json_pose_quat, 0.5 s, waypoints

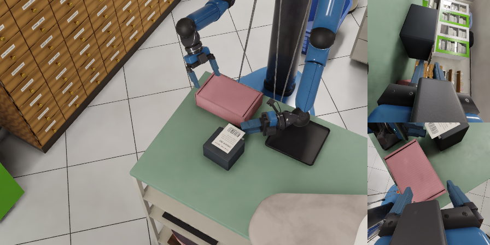R 528 -94 960, 23 52 -82, 92 -40 0, 90. L 626 125 893, 67 -74 0, 0 0 100, 26. Base. Camera 1505 512 2324, -45 -35 -82, -52 85 -7
{"right": {"position": [0.528, -0.094, 0.960], "rotation": [0.163, -0.797, -0.525, -0.250], "gripper": 0.090}, "left": {"position": [0.626, 0.125, 0.893], "rotation": [0.659, 0.660, 0.256, 0.253], "gripper": 0.026}, "base": [0.000, 0.000, 0.000]}

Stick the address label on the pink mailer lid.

{"left": {"position": [0.643, 0.108, 0.893], "rotation": [0.661, 0.657, 0.259, 0.254]}}
